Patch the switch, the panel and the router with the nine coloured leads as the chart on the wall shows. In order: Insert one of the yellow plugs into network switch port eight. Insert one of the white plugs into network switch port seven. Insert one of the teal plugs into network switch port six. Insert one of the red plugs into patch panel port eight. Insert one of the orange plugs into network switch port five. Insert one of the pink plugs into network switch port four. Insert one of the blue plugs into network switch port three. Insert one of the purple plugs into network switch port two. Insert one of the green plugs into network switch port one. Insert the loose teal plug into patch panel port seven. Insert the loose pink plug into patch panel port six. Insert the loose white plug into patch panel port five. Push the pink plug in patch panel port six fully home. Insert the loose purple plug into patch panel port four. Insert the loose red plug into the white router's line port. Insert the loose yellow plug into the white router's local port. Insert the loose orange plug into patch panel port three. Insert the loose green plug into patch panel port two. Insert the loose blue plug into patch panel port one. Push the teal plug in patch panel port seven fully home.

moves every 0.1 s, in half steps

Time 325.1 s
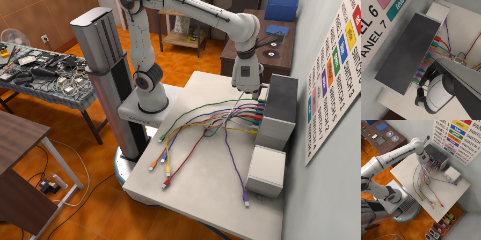C546 R574644433550570550478567429000t523552656i526580657m509564588r486562579l469559572e451560466

R503498496499502498500
hold
R502498499
R504500498
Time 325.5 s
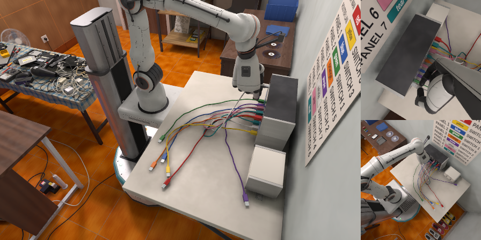C546 R575643433551570550478566429000t523552656i526580657m509564588r486562579l469559572e452560466

R504500498
R504500498m500500501
R504498498
R505498497499500498500t503511495i502491496
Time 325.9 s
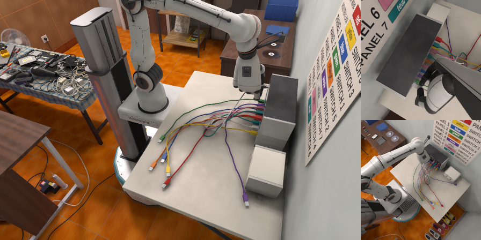C546 R576644432551570550478567429000t523552656i526580657m509564589r486562579l469559572e452560466

R507500497t503512494i502490495
R507498497t503513493i502488494
R507498497t503515492i502487493
R500500500t504517491i503486492
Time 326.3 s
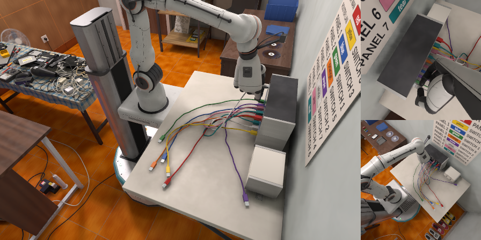C546 R577644432551570550478566428000t522552656i526580657m509564589r486562579l469559572e453560466

Rt504517492i503485492
hold
R499498498
hold
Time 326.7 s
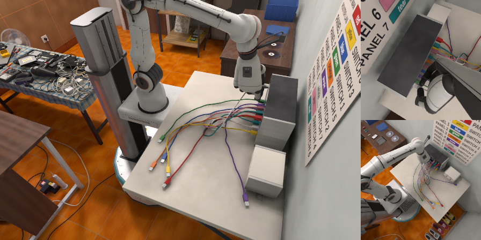C546 R576644432551570550479566428000t522552656i526580657m509564589r486562579l469559572e453560466

hold
Rt504516492i503486493
R502498499t504517491i503485492
R505498497
R507498497499500498500
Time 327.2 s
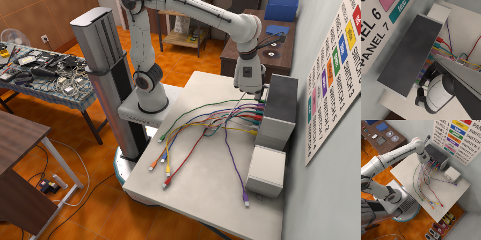C546 R576644432551570550478566428000t522552656i526580657m509564589r486562579l469559572e453560466

R509498496
hold
hold
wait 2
R500500500500500500500
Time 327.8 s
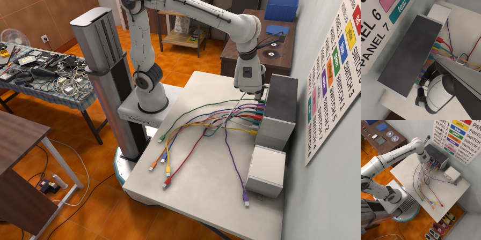C546 R577644432552570549479566428000t522552656i526580657m509564589r486562579l469559572e453560466

hold
R502500499
hold
hold
R500500500
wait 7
Rt504512494i502489494
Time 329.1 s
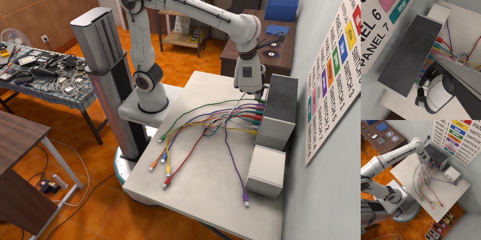C546 R576644432552570549479566428000t522552656i526580658m509564589r486562579l469559572e452560466

Rt501503499i501497499
Rt500499500i500501500r501500500l499500500
Rt500498500i500502500
Rt500497500i499503500
R498500501t500497500i499503500r499500500l501500500
Rt500494500i499506500m500499503r499499502l501500502
Rt501490500i499508499m500499508r499496505l502497506
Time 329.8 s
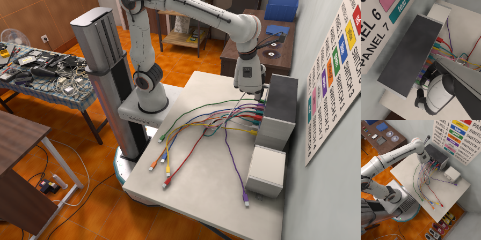C546 R577644432552570549479566428005t522548656i525584657m509564590r486561580l468559572e452560466

Rt502493498m500499508r500495507l502496506
Rt502497498m499500509r500498508l501499506
Rt501501499m499499508l501500503
Rm500500503r500499504l500500502
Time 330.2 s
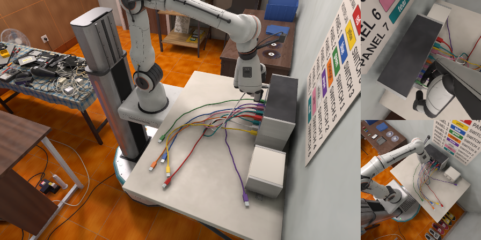C546 R577644432552570549479566428014t524542654i524591657m509562601r486558589l469557579e452560466

Rm500500503r500500503l500500502
Rm500500503r500500503l500500502
Rm500500503r500500503l501500502
Rm500500502l501500502
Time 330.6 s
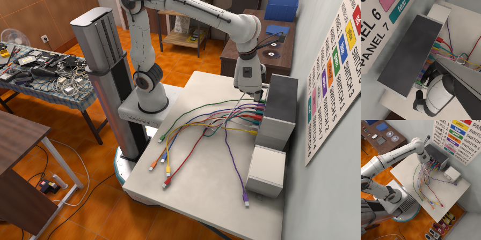C546 R577644432552570549479566428013t524542655i524591657m509562605r486557593l470556582e452560466

R500498500l500500502
R504496498494504501500l500500502
R506496499485508501500l500499502
R502498504477512502500l501499501
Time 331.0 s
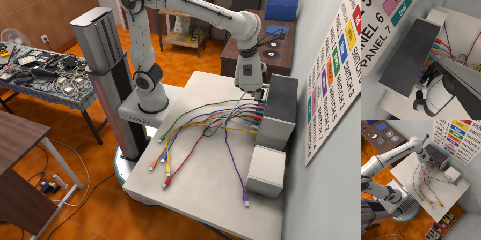C546 R578644432553574542475561424013t524542655i524591657m509562605r486557593l469556584e452560466

R498498505471514505500
R499496507468516506500
R499496507467518505500
R497496508467516505500
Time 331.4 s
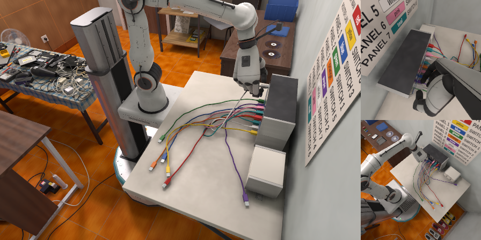C546 R577644431554583516463540416013t524542655i524591657m509562605r486557593l470555585e451560467

R497496508468516506500
R499498507467516509500
R501500506467516509500
R500500504468514508500
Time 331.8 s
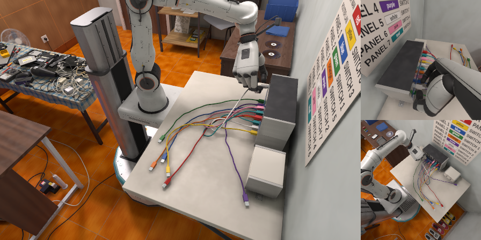C546 R576643431549587489452516414013t524542655i524591657m509562605r486557593l470555585e456560467

R498500505473512508500
R497500504477510507500
R499500503485508505500
R498500501493504503500
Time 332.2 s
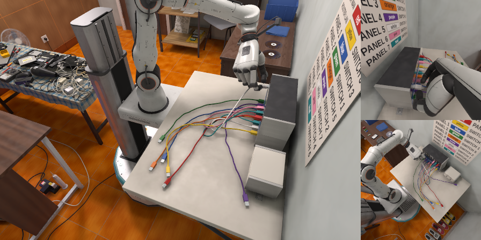C546 R576643431543586473446501416013t524542655i524591657m509562605r486557593l470555585e464561469

hold
hold
R497500499499500498500i500499500
R495506504496500491500t501505500i501495500
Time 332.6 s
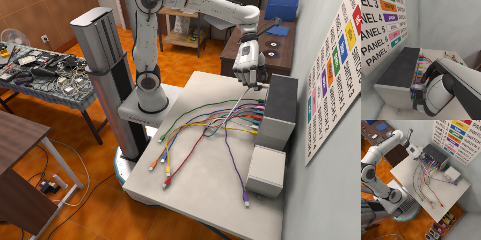C546 R576643431544585471446500416013t524542655i524591657m509562605r486557593l470555585e464561469

R493510508492500484500
R494508505494500487500t500504500i500495500
R498502501t500499499i500499499
Rt500502498i501496497m500500497r500501498l500500498
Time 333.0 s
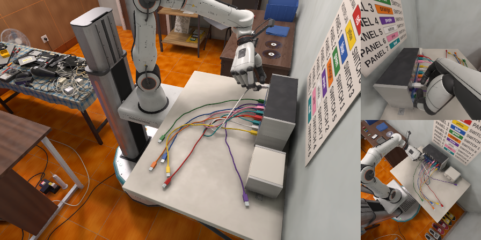C546 R576645432550581468446501416007t525546654i525587657m509562605r486557593l470555585e462561469

Rt501507496i502491495m500500495r500500496l501500496
Rt501511495i502488494r500500496
Ri501491496m500500495r500500496l501501496
Rt500505499i501493498m500500496r500500496l501501496
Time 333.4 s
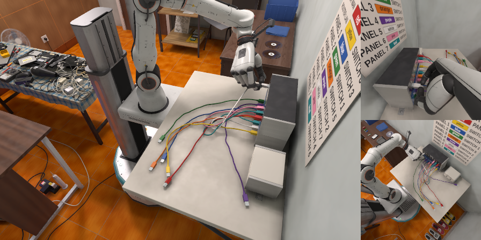C546 R576645432550581469446501416000t525552651i526582654m509562599r486557588l470556580e462561469

Rt500504500i501494499m500500496r500500496
Rt501506498i502491497m500500496r500501496l500501497
Rt501507497i502491496m500500496r499501496l500501497
Rt501510496i502488495m500500496r499501496l500501497
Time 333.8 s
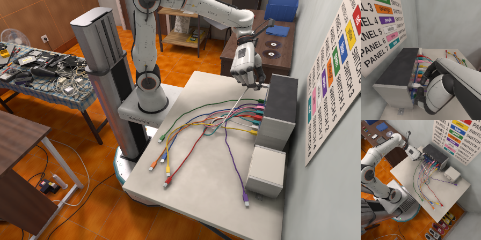C546 R575645432550581469445501416000t525552652i526582655m509562593r486557583l470557575e462561469

R497500499m500500496r499501497l500501497
R492500502m500501497r500502497
R489500505i502488494m500502498l500501498
R484498508t501512495i502487493m500502498r500502499l500501499
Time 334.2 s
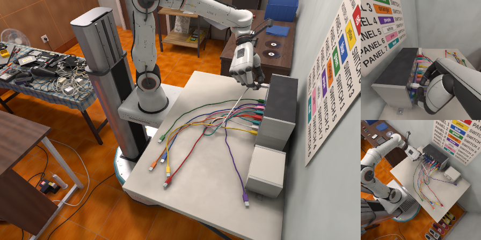C546 R574645433550581469446501416000t525553653i526580656m509563590r486559580l469559573e461561469

R481498507r499502499
R477498508
R479498508
R486500502t501510496i502489495r500501499
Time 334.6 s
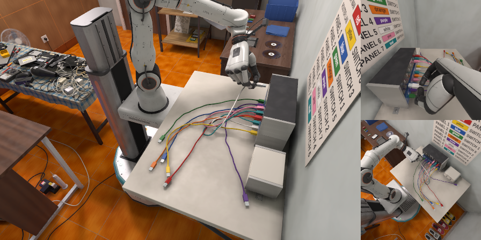C546 R570645435550581469446501416000t525553653i526580656m509564589r485560580l469559572e457560468

Rt501511495i502488494
hold
hold
R481490491501502502500
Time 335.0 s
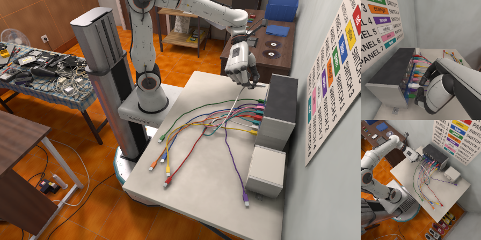C546 R569645434550581469446501416000t524553654i526580657m509564589r486561579l469559572e457560468

R462482480501504506500
R454480460502502508500
R457486441500502509500t502512495i503487493
R454490426499502507500
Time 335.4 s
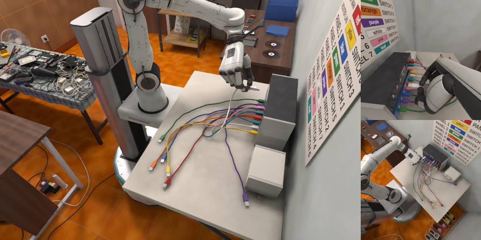C546 R560641424544584468444498417000t524553654i526580657m509564589r486561579l469559572e449560467

R454494422499504507500
R458502434499504507500
R471512452
R503514468499502503500
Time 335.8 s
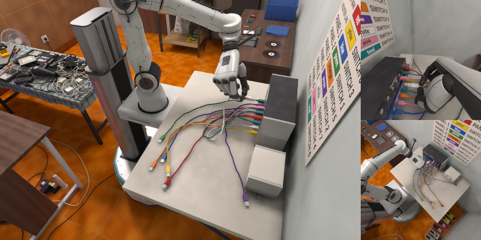C546 R552643411541585468444497418000t525553654i527580657m509564589r486561579l469559572e443560467

R533510476499502503500
R539506484t502513494i502486493
R528504489t501512494i501488493
R513500494t501514493i501486492
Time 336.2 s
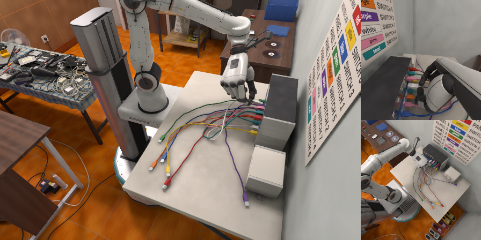C546 R560644408540586468443496418000t524553655i526579657m509564589r486561579l469559572e452560467

Rt501513494i501487493
Rt502511495i502488494
Rt502507497i502492496l500500499
R500500500t501507497i501493497
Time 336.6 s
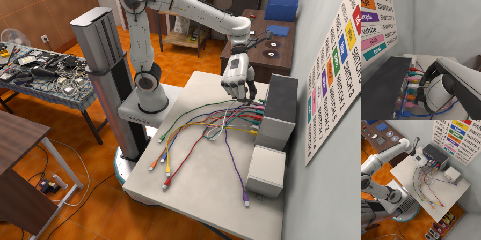C546 R560644408540586468443496418000t524553655i526579657m509564589r486561579l469559572e452560467

R502498499500500496500
R504498498499498494500l501500500
R503498496
R501498497
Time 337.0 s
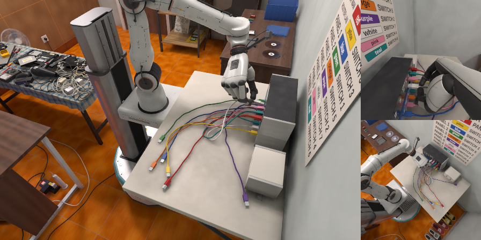C546 R561644408543585468444497417000t524553655i526579657m509564589r486561579l469559572e451560467

hold
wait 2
R501498497499498498500
R503498496
R503498496499498498500
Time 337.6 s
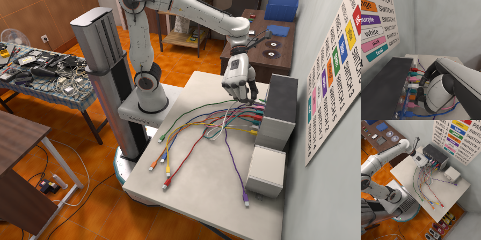C546 R561644407543584468444497417000t524553655i526579657m509564589r486561579l469559572e451560467

R504498498
R504498498
R504500498
R503500496
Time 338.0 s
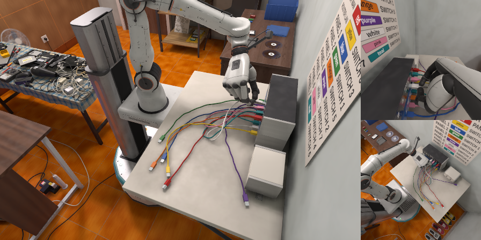C546 R562644407544584468445497417000t524553655i526579657m509564589r486561579l469559572e452560467

R503500496
R505500497t502509496i502492495
R507500497499500498500t502510495i502490494
R507500497t502511495i502489494
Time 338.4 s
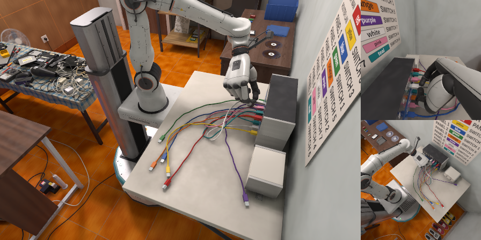C546 R563644407544584468445497417000t524553655i526579657m509564589r486561579l469559572e453560467

R507500497t502513494i502488493
Rt503514493i503486492
R499500498500500500500t503515493
R500498500
